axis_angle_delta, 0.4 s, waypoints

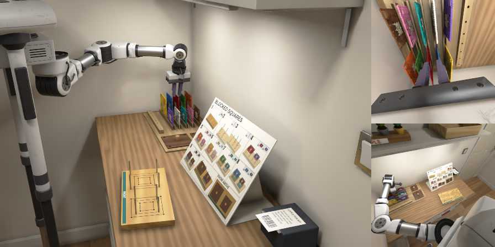R 841 97 152, 3 22 -98, -99 16 1, 18. Base. Camera -34 -1385 702, 49 78 -38, 85 -53 0

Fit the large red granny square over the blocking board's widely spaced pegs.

position: 3.1 5.9 -1.1; rotation: 0.33 -0.18 -0.93 5.4
base: 0.0 0.0 0.0
